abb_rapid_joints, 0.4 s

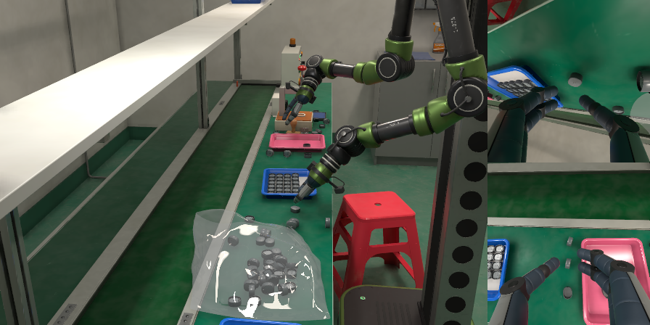R joints 38 -3 92 48 -99 36, 468 -352 152, 52 7 -85, 14 -99 0, 26, tips 0 -22 145, 12 21 147, -12 21 147. L joints -17 -26 93 -45 -41 -52, 384 150 60, 49 -38 -78, 39 90 -18, 31, tips 0 24 145, 12 -24 146, -12 -23 146. Torso joints 776. Base. Camera 304 1668 749, 16 -92 -36, -99 -16 -2
T_ROB_R: MoveAbsJ [37.8,-3.5,91.5,48.3,-99.1,35.6], vmax, fine, tool0;
T_ROB_R: g_MoveTo 25.9;
T_ROB_R: Set_thumb [0.0,-22.1,145.2];
T_ROB_R: Set_index [11.5,20.8,146.6];
T_ROB_R: Set_middle [-11.5,20.8,146.6];
T_ROB_L: MoveAbsJ [-16.8,-25.8,93.2,-45.0,-40.7,-51.9], vmax, fine, tool0;
T_ROB_L: g_MoveTo 30.9;
T_ROB_L: Set_thumb [0.0,24.3,145.4];
T_ROB_L: Set_index [11.5,-24.2,146.1];
T_ROB_L: Set_middle [-11.5,-23.3,146.4];
Set_torso [776.2];
Set_base [0.0,0.0,0.0];

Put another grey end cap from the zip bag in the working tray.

T_ROB_R: g_MoveTo 26.5;
T_ROB_R: Set_thumb [0.0,-22.4,145.3];
T_ROB_R: Set_index [11.5,20.5,146.2];
T_ROB_R: Set_middle [-11.5,20.5,146.2];
T_ROB_L: MoveAbsJ [-10.9,-25.5,92.4,-40.9,-32.7,-62.1], vmax, fine, tool0;
T_ROB_L: g_MoveTo 32.1;
T_ROB_L: Set_thumb [0.0,25.4,145.1];
T_ROB_L: Set_index [11.5,-22.7,146.1];
T_ROB_L: Set_middle [-11.5,-24.5,146.4];
